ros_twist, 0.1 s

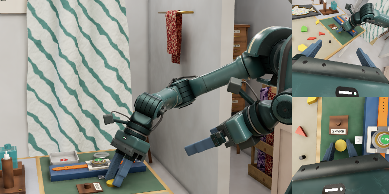R 579 -87 16, 50 14 -86, 26 -97 0, 36. L 413 112 161, 55 -69 -48, -75 -65 8, 110. Base. Camera 770 961 433, -25 -95 -19, -97 26 -1

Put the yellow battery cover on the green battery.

right_twist: {linear: {x: -0.002, y: 0.001, z: 0.118}, angular: {x: 0.00, y: 0.00, z: 0.00}}
right_gripper: {position: 0.026}
left_twist: {linear: {x: 0.000, y: 0.000, z: 0.000}, angular: {x: 0.00, y: 0.00, z: 0.00}}
left_gripper: {position: 0.110}
cmd_vel: {linear: {x: 0.000, y: 0.000}, angular: {z: 0.00}}
